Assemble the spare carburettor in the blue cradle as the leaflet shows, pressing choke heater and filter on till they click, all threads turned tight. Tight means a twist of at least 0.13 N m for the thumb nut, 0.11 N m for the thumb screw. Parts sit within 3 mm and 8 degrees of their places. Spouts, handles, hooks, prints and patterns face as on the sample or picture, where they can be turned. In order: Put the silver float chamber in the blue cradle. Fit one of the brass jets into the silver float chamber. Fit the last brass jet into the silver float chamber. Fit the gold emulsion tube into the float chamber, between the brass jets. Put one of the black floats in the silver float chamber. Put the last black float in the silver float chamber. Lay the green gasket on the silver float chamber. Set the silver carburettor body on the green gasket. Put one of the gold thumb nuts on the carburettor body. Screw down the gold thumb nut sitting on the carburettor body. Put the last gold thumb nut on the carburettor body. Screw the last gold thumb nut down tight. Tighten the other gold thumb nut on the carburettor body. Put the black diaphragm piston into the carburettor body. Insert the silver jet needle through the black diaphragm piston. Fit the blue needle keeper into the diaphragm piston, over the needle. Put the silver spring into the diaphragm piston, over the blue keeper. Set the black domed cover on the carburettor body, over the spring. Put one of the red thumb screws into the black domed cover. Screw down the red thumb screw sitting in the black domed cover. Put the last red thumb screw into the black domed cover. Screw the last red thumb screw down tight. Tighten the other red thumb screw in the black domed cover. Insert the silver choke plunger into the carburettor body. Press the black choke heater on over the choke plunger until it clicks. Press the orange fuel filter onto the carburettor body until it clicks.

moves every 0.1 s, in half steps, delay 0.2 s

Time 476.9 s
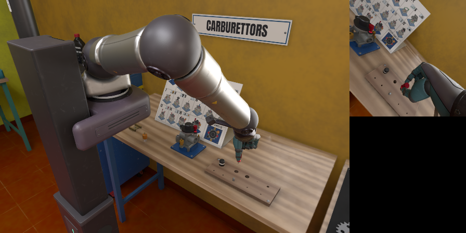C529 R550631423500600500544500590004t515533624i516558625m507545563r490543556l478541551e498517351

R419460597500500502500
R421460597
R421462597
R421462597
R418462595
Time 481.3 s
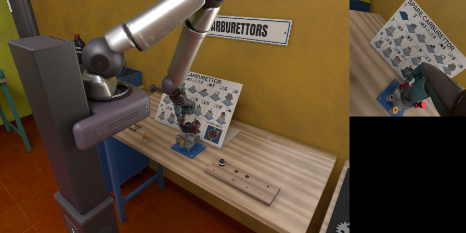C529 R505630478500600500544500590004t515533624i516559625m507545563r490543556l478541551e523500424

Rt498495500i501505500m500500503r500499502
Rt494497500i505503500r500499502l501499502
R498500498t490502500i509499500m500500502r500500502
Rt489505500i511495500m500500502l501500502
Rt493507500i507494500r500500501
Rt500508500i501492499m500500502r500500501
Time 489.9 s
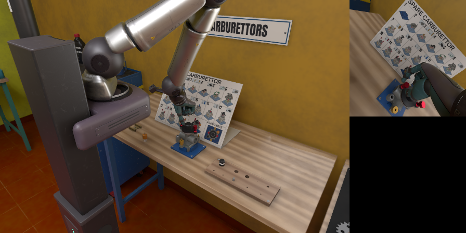C529 R505630478500600500544500590000t504536624i527555624m507545569r490542562l478540556e524500424

Rt509506499i496492497
Rt509506499
Rt510507498i496492497
Rt511508497i496492496
Ri496492496
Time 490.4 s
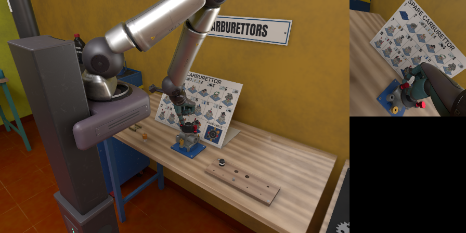C529 R505630478500600500544500590000t507536624i524555625m507545569r490542562l478540556e524500423

Rt510510497i496491496
Rt510511496
Ri498489496
hold
Rt502498500i499502500
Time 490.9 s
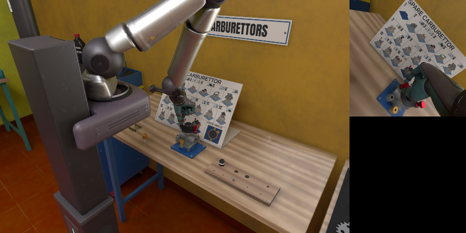C529 R505630478500600500544500590004t514533624i517558625m507545569r490542562l478540556e524500423

Rt501495500i499505500
Rt499496500i500505500
Rt495498500i505502500
Rt490502500i510498500
Rt488505500i511495500
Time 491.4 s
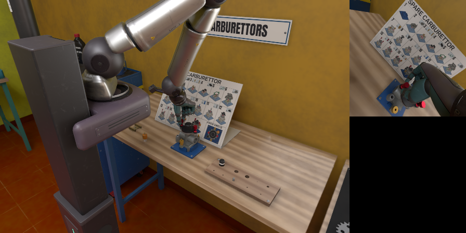C529 R505630478500600500544500590011t514529624i517563625m507545569r490542562l478540556e524500423

Rt491507499i507494499
Rt499508499i501493498
Rt506510499i496490498
Rt509511498i494488497
Rt510507499i496492498
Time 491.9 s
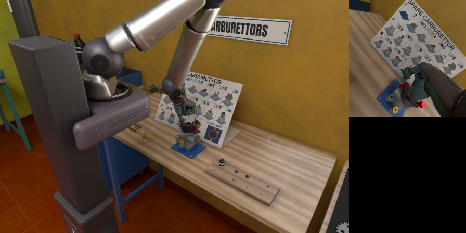C529 R505630478500600500544500590000t505537624i526554624m507545569r490542562l478540556e524500424

Ri496493497
Rt510507498
Ri496492496
Rt510509497i496491496
Rt510510497i496491496
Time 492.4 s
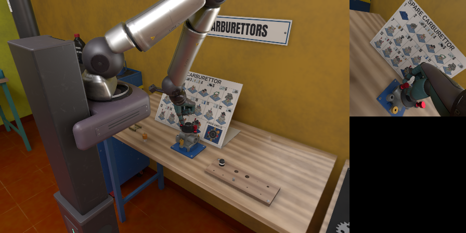C529 R505630478500600500544500590000t508535624i523556625m507545569r490542562l478540556e524500423

Rt510511496
Ri498489496
Rt508512496
Rt503499500i498501500
Rt502496500i499504500
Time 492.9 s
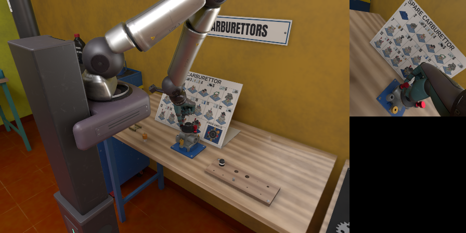C529 R505630478500600500544500590004t514533624i517558625m507545569r490542562l478540556e524500423

Rt501496499i499505499
Rt497497499i502503499
Rt492500500i508500500
Rt488504500i511496500
Rt489506500i510494500
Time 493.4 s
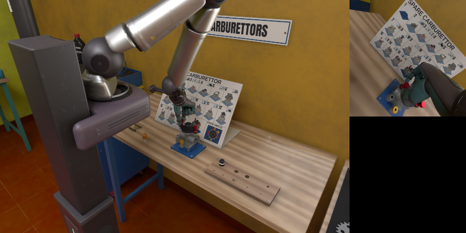C529 R505630478500600500544500590010t512529624i519563625m507545569r490542562l478540556e524500423

Rt496507500i504493500
Rt504510499i498491498
Rt509512498i494488496
Rt510507499i495492497
hold
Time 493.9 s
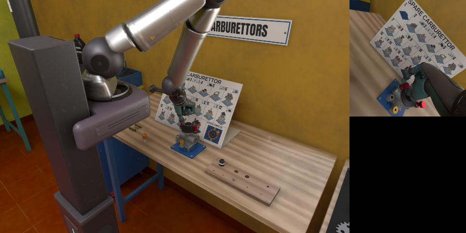C529 R505630478500600500544500590000t505537624i526554624m507545569r490542562l478540556e524500424

Rt509507499i496492497
Rt510507498
Rt510508497i495492496
Rt510509497
Rt510510496i496490495
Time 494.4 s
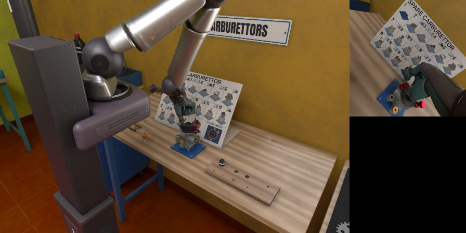C529 R505630478500600500544500590001t509535624i522556625m507545569r490542562l478540556e524500423

Rt509512496i498489496
Ri499489496
Rt503500500i498501500
Rt502497500i499503500
Rt502495500i499505500
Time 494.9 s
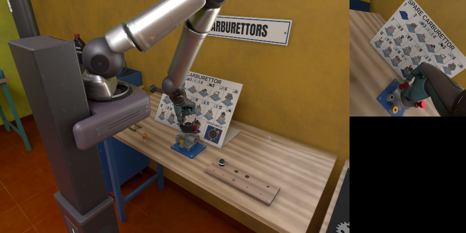C529 R505630478500600500544500590005t515533624i516559625m507545569r490542562l478540556e524500423

Rt499497499i501503499
Rt493499500i505501500
Rt488503500i510497500
Rt488506500i511495500
Rt494507499i507494499
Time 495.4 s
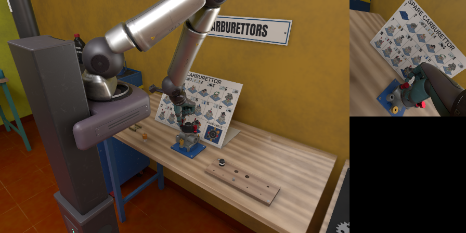C529 R505630478500600500544500590010t512529624i519562625m507545569r490542562l478540556e524500423

Rt501508499i500492499
Rt507511499i495489498
Rt509511498i494488496
Rt509507499i495492497
Rt509506499
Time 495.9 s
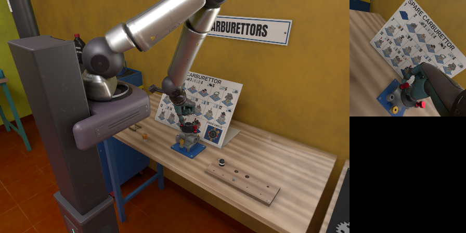C529 R505630478500600500544500590000t506537624i525554625m507545569r490542562l478540556e524500423

Rt510507498
Rt510508497i496492496
Rt511509497
Rt511510497i496491496
Rt510511496i497490496
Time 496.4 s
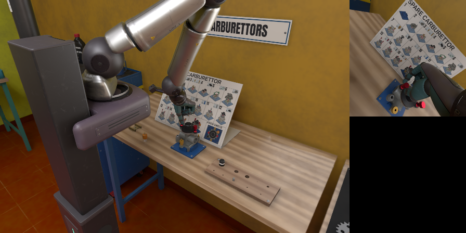C529 R505630478500600500544500590002t509534624i521557625m507545569r490542562l478540556e524500423

hold
hold
Rt502499500i499502500
Rt502496500i499505500
Rt501496500
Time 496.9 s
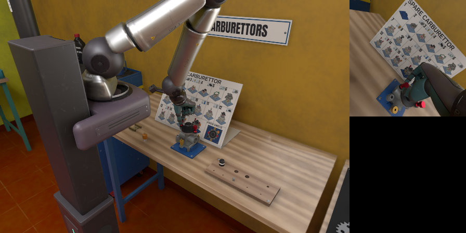C529 R505630478500600500544500590005t515532624i516559625m507545569r490542562l478540556e524500423

Rt496497500i503502500
Rt490501500i509499500
Rt487505500i511496500
Rt491507499i509494499
Rt498508499i503493499
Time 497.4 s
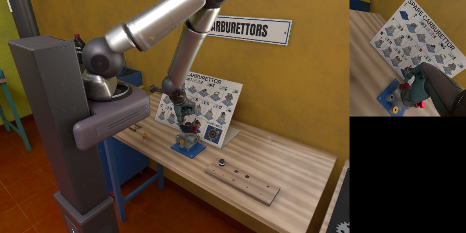C529 R505630478500600500544500590008t507530624i524561625m507545569r490542562l478540556e524500423

Rt505510499i497490498
Rt509511499i494488497
Rt510507499i495492497
hold
Rt510506498i496493496
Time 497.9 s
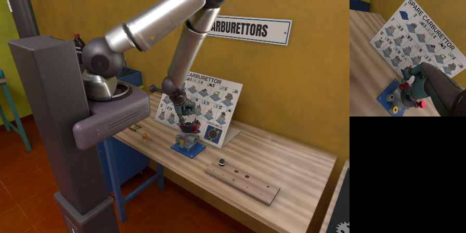C529 R505630478500600500544500590000t506538624i525554625m507545569r490542562l478540556e524500423

Ri496492496
Rt510508497i496491496
Rt510509497i496491496
Rt509510496i496490496
Rt509511496
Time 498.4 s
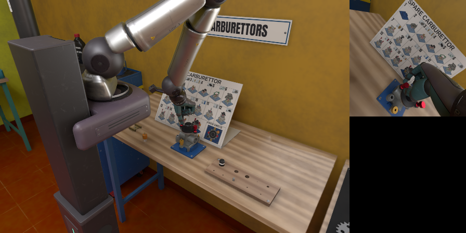C529 R505630478500600500544500590002t510534624i521557625m507545569r490542562l478540556e524500423

hold
Rt503500500i498501500
Rt502497500i499504500
Rt501496500i499505500
Rt498497500i502503500
